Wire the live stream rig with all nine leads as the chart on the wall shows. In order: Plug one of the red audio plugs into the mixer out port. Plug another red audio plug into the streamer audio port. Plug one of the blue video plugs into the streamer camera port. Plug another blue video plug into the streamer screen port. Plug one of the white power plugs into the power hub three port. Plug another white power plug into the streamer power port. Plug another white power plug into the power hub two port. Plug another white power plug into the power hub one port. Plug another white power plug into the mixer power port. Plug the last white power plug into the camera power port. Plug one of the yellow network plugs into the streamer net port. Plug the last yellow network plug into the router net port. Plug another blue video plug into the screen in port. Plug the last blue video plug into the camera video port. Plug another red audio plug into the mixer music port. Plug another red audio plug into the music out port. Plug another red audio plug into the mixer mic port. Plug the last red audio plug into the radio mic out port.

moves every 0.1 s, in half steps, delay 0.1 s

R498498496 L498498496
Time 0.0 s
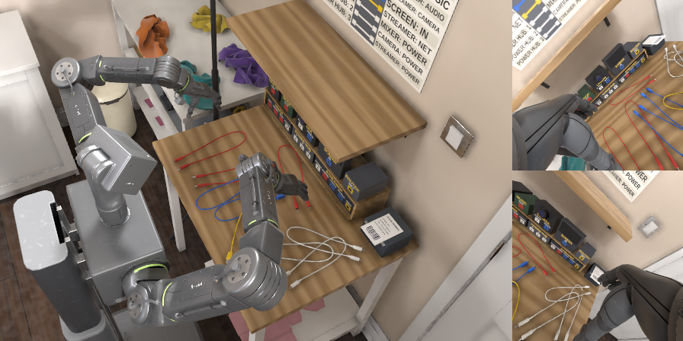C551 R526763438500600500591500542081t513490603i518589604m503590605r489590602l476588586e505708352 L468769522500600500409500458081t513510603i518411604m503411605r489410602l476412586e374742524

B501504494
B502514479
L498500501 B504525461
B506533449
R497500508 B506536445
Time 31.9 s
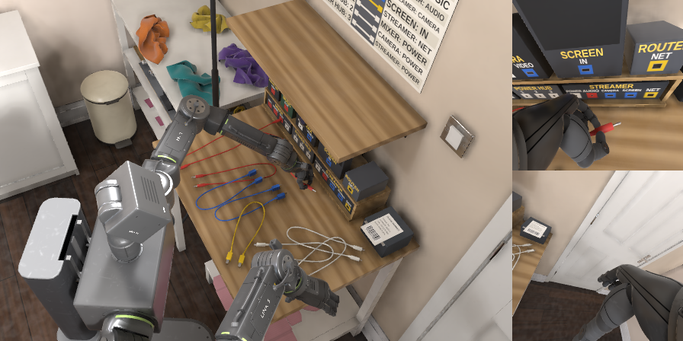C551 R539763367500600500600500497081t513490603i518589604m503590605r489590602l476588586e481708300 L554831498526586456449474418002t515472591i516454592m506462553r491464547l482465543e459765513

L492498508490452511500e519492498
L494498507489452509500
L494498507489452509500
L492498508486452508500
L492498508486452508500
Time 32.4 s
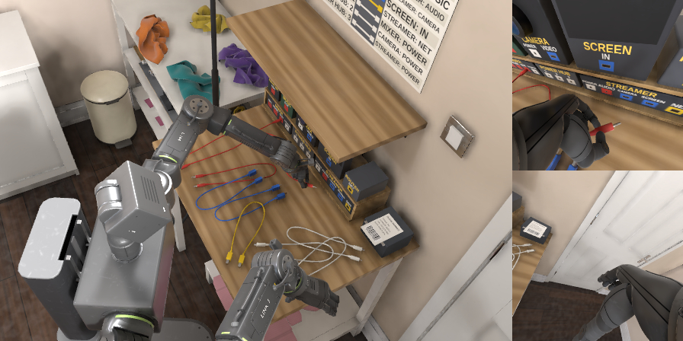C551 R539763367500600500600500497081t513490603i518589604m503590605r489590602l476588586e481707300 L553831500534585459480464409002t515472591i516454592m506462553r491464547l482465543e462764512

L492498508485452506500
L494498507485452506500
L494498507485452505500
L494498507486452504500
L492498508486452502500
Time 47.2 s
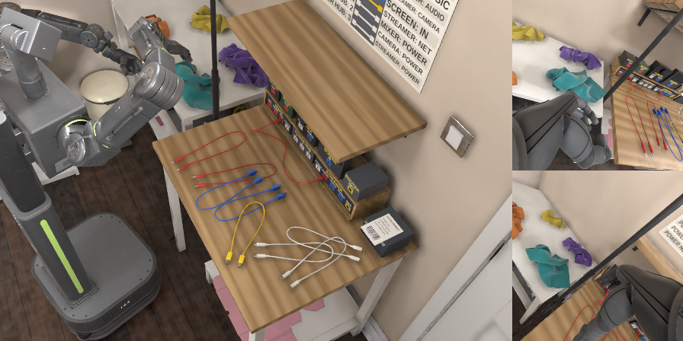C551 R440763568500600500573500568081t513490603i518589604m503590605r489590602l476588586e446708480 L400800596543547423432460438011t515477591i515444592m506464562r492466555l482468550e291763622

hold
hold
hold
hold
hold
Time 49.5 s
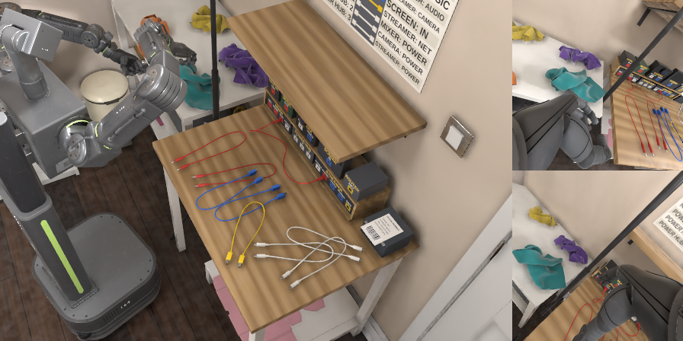C551 R450766569496600505585501553081t513489603i520589604m505590605r491533557l482532550e451713479 L400800596543547423432460438011t515477591i515444592m506464562r492466555l482468550e291763621

R781664400532650508500e578616479
R797700340530664494500
R785722283525666476500
R750720237516658461500
R699698215506638449500e536622452
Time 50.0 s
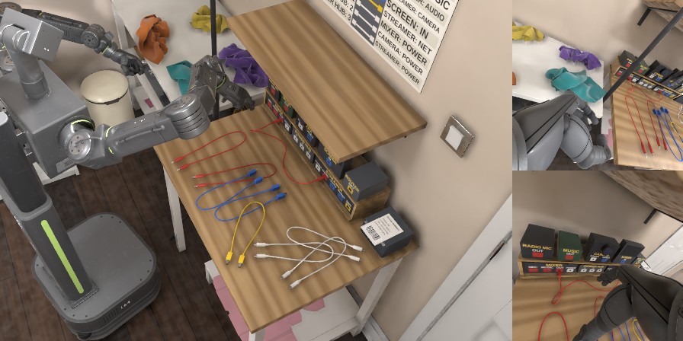C551 R504800546510596525590501457081t513489603i520589604m505590605r491533556l482532550e465737473 L400800596543547423433460438011t515477591i515444592m506464562r492466555l482468550e290763621

R645660226498612446500e522604451
R596614269494582450500e512576462
R555572336495554463500
R527536406
R509516455497514488500
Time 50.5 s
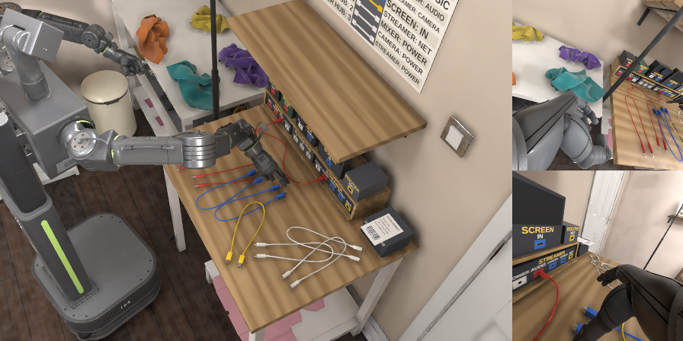C551 R531826501548587506544482412081t513489603i520589604m505590605r491533556l482532550e468752465 L400800596542547423432460438011t515477591i515444592m506464562r492466555l482468550e290763621

R502504484
hold
hold
hold
hold
hold
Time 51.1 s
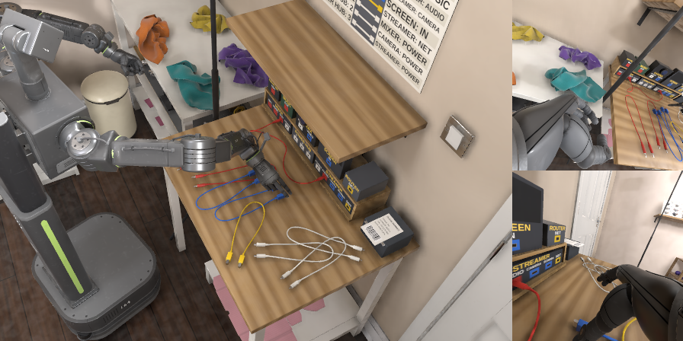C551 R532828497551586503540479411081t513489603i520589604m505590605r491533556l482532550e468752465 L400800596542547423432460438011t515477591i515444592m506464562r492466555l482468550e291763621

R497498499
hold
R497496497
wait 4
R498504501t500505501i500492501m500494500
R497512499t500511501i500486501m500489500e502512506
R497524499t500511501i500486501m500488500e503526503
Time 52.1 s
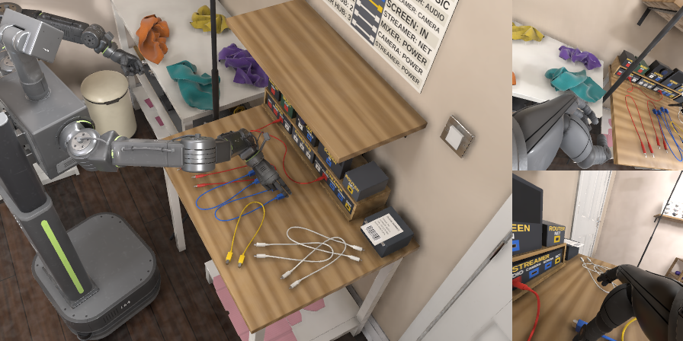C551 R531828497551586503540479411080t513492604i520584605m505586605r491533556l482532550e468753465 L400800596542547423432460438011t515477591i515444592m506464562r492466555l482468550e291763621

R499534498t500512500i500489500m500488500e504540500
R499544498t500512500i500489500m500488500e503544503
R499546498t500512500i500489500m500488500e502540506
R497538499t500512500i500489500m500488500
R497526499t500511500i500495500m500489500
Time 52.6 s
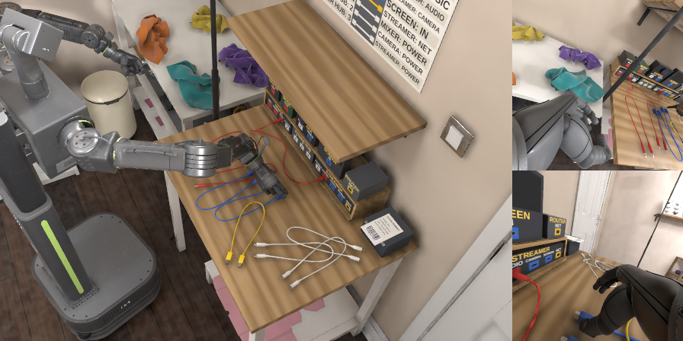C551 R532835497551586503540479411042t513511605i520564606m505567605r491533556l482532550e468760465 L400800596542547423432460438011t515477591i515444592m506464562r492466555l482468550e291763621

R497516499t500509500i500494500m500495500
Rt500503500m500496500
Rt500499500i500498500m500499500
Rt500507499i500495499m500494499r500500499l500500499
Rt500502500i500500499m500499500
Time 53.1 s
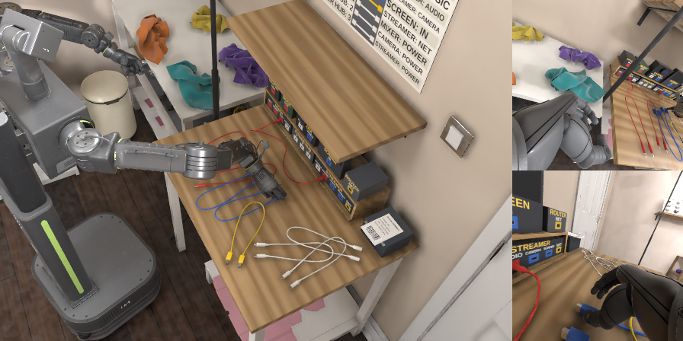C551 R531838497552586503540479411026t513519605i520557606m505558605r491533556l482532550e468761466 L400800596542547423432460438011t515477591i515444592m506464562r492466555l482468550e291763621

hold
Ri500502500
R499506498500498500500l500500501
R499514498500496500500
R499522498e499522498 Le504500500
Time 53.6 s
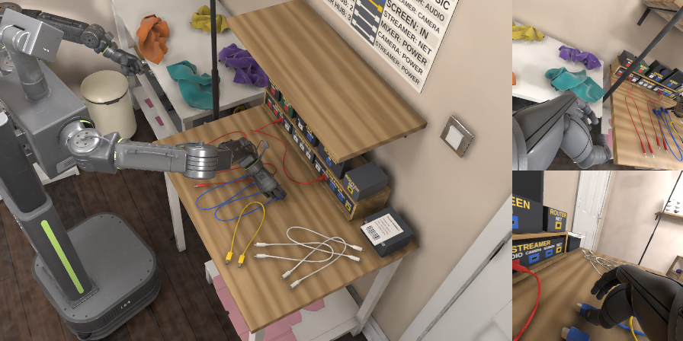C551 R531838497551586503540479411023t513522605i520557605m505557605r491533555l482532550e468762466 L400800596542547423432460438011t515477591i515444592m506464562r492466555l482468550e291763621

R497526499500496500500e499528498
R497526497e498528496
R498520496e498524496
Re498516496
hold
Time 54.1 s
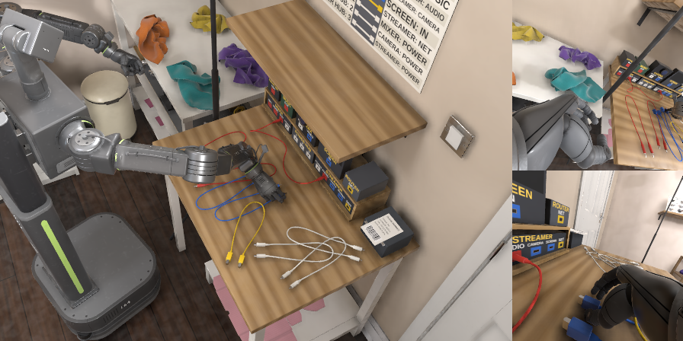C551 R531843497551586504542479412023t513522605i520557605m505557605r491533555l482532550e468766465 L400800596542547423432460438011t515477591i515444592m506464562r492466555l482468550e291763621

hold
hold
Rt499499500
hold
Rt499503500i500499500m500497500
Rt499505500i500496500m500495500
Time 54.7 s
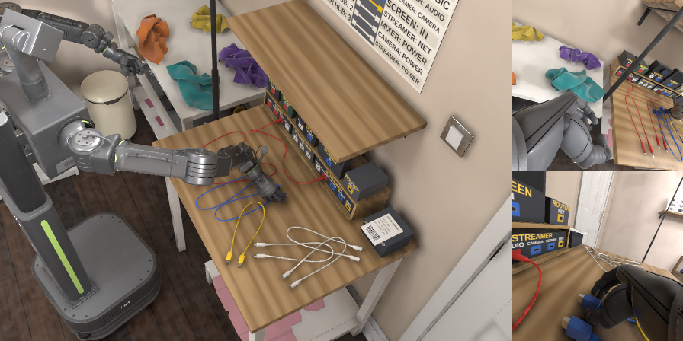C551 R531843497551586504542479412023t513522604i520557605m505557605r491533555l482532550e468766464 L400800596542547423432460438011t515477591i515444592m506464562r492466555l482468550e291763621

Rm500495500
Rt499505500i500496500m500495500
Rt499504500i500496500m500495500
Rt499504500i500496500m500495500
Rt499500500i500496501m500499500
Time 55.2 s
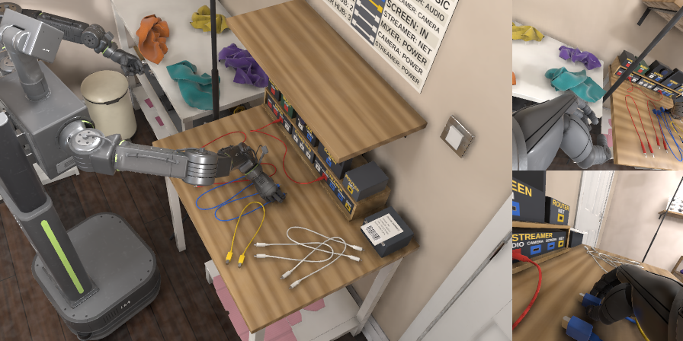C551 R531843497551586504542479412011t513528605i520552605m505550606r491533555l482532550e468766465 L400800596542547423432460438011t515477591i515444592m506464562r492466555l482468550e291763621

Rt500503499i500499500m500498499
Rt500508498i499498499m500496498r500501498l500501498
Rt500509497r500500497l501500498
Rt500509497i500497498m499495498l501500498
Ri500496499r500500498l501500498
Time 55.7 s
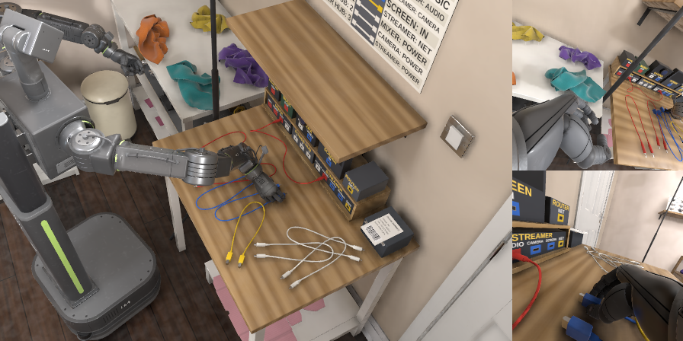C551 R531844497551586504542479412009t513529604i519551605m506549606r492534553l482533549e468767465 L400800596542547423432460438011t515477591i515444592m506464562r492466555l482468550e291763621

Rt500505498i500497499r500500498l500500498
Rt500505499l500500498
Rm500496498r500501498l500501498
Rt500507499m500497499
hold
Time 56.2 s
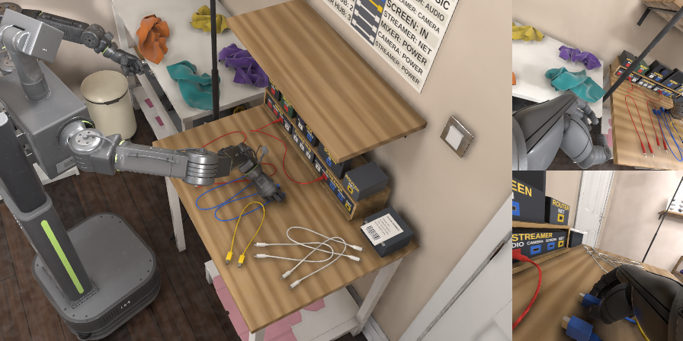C551 R531844497551586504542479412009t513528605i520551605m505549605r492534550l482534546e468766465 L400800596542547423432460438011t515477591i515444592m506464562r492466555l482468550e291763621

hold
R497496499
R499492498
R500478500
R500462500
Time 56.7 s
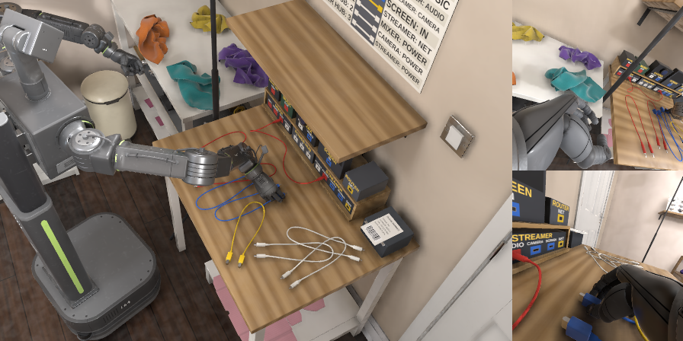C551 R531843497551586504542479412009t513529605i520551605m505549606r492534550l482534545e468766464 L400800596542547423432460438011t515477591i515444592m506464562r492466555l482468550e291763621

R497438499e500458489 Le501500502
R497422499e498440490
R499424498e498438494
R499438498t500507497m500496498e497448497
R499460498500500500500t500506498e498466501
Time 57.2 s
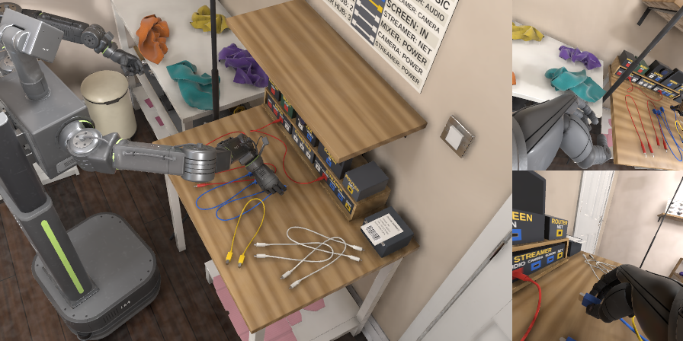C551 R531830497551586505542479412009t513529605i520551605m505549606r492534550l482534545e468757462 L400800596542547423432460438011t515477591i515444592m506464562r492466555l482468550e291763621

Re499482503
hold
R497496499t500507498m500497499
hold
hold
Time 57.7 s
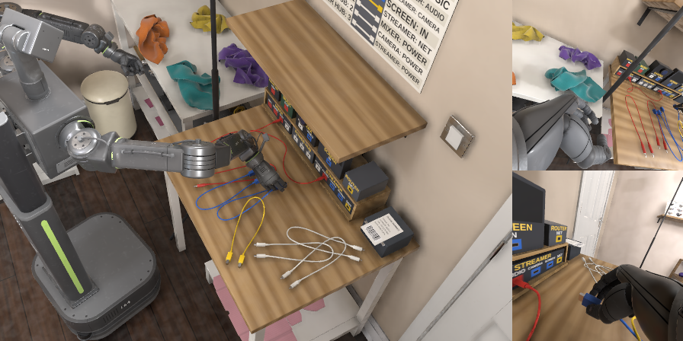C551 R531828497551586505542479412009t513529605i520551605m505549606r492534550l482534545e468754462 L400800596542547423432460438011t515477591i515444592m506464562r492466555l482468550e291763621

hold
B499493504
B498482511
B496469518
B495458525
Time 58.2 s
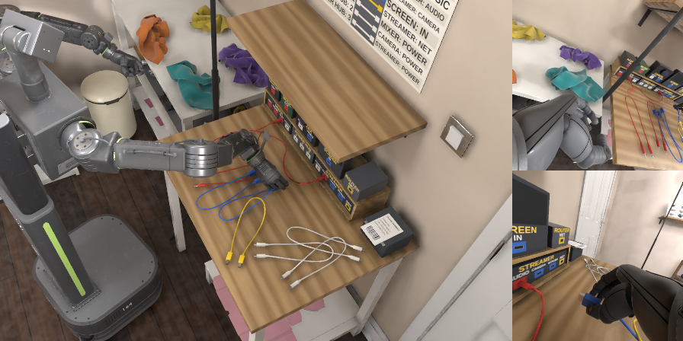C551 R535827498551586506545479413009t513529605i520551605m505549606r492534550l482534545e473754459 L401801593545547424434460436011t515477591i515444592m506464562r492466555l482468550e291763614

B494449530
B494442534
B493438537
B493436538
B493438537
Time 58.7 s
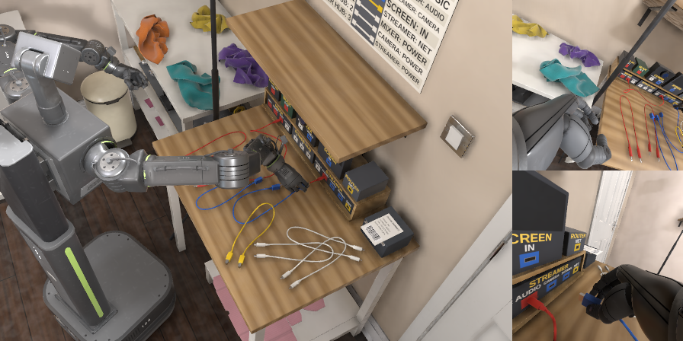C551 R553827497550586512556479420009t513529605i520551605m505549606r492534550l482534545e496754452 L409800574554547430443460429011t515477591i515444592m506464562r492466555l482468550e296763582

B494442535
B494449531
B495458525
B496469518
B498482510
